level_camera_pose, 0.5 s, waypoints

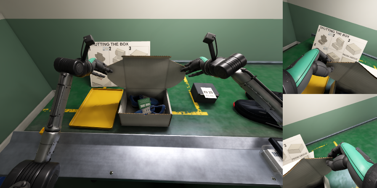R 203 281 496, -60 64 48, 61 -1 79, 0, tips 15 40 124, 21 52 124, 4 56 126, -13 58 121, -28 51 109. L -158 290 506, 62 65 44, 57 0 -82, 0, tips 15 -39 124, 20 -51 125, 4 -56 125, -12 -61 122, -28 -51 109. Base. Head 2 35. Camera 513, 0 66 75, 100 0 0
R551570374440564548561499579000t500500500i500500500m500500500r500500500l500500500 L461573376562565544557500418000t500500500i500500500m500500500r500500500l500500500 B500500500 E500500

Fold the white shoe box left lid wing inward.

R544572364461564566586500551000t503520492i499491496m500491496r501498500l500501500 L467574365542565563583500444000t503478491i500510495m500507496r500505498l500499500
